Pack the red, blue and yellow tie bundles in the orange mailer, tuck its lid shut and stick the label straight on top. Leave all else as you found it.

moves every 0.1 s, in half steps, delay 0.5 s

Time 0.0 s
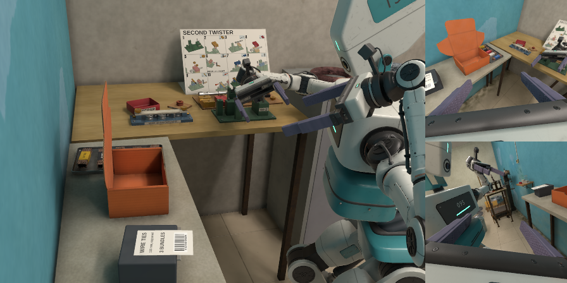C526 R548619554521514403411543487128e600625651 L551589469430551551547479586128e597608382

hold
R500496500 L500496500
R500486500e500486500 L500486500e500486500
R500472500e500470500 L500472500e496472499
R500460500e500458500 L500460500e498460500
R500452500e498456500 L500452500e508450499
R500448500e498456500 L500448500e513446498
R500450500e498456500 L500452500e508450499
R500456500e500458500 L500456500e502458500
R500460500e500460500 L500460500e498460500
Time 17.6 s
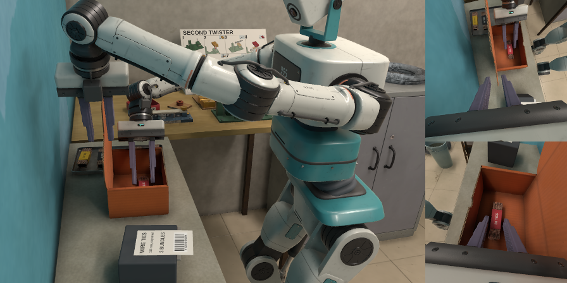C526 R458651487512577437402501481038e490600592 L444596444494594533598499519029e518559418

R484468593501500498500
R484494602500500496500
R492518604500500496500
R501532599502500496500
R516546591502500496500
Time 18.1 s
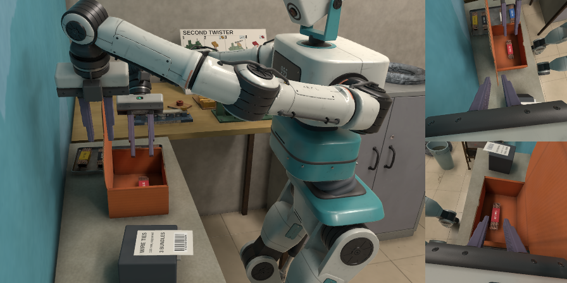C526 R455633498512577437402500481038e491591601 L444596444494594533598499519029e518559418

R523552583500502496500
R523546565
R517532547502500496500
R509516522
hold
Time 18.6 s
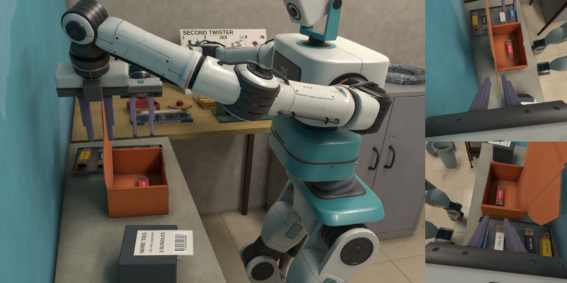C526 R453632525514577437402503482038e500591617 L444596444494594533598499519029e518559418

R500502500
hold
R501504498
R502518492
R505534487
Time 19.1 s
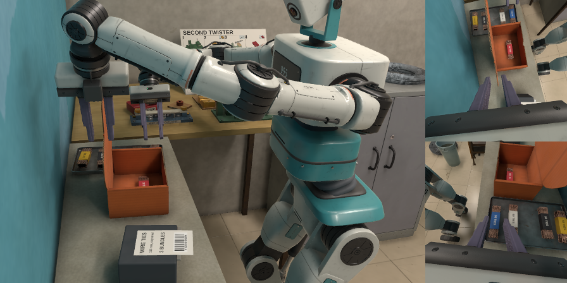C526 R458642541515576437402505483038e509593627 L444596444494594533598499519029e518559418

R504538488
R501532494499500502462
R501520498
R500510500
hold
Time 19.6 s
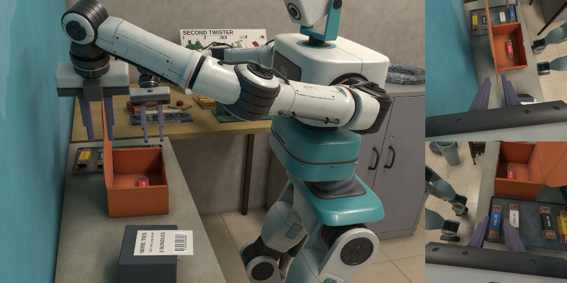C526 R458645540515576437402506483038e508594626 L444596444494594533598499519029e518559418

hold
hold
R500476500
R500448500e495474504
R499416497
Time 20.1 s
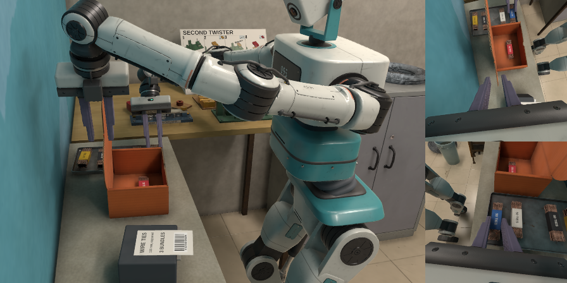C526 R458650538515576437402505483027e509596626 L444596444494594533598499519029e518559418

R501404494
R500418464
R499444432499500502500
R497470409
R496488397498498504500
R498496394498498504500
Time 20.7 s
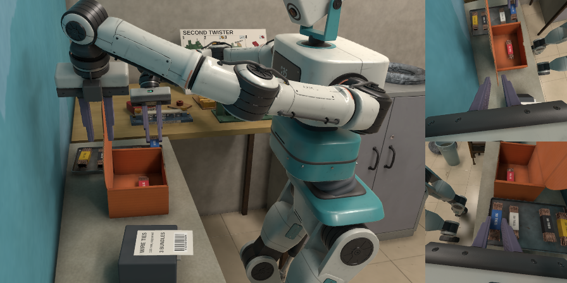C526 R458640538515577437402505483027e508592626 L444597444494594533598499519029e518559418

R497498395498500504500
R499500396498500504500
R497504400498500504500
R499530414
R500558430499500502500
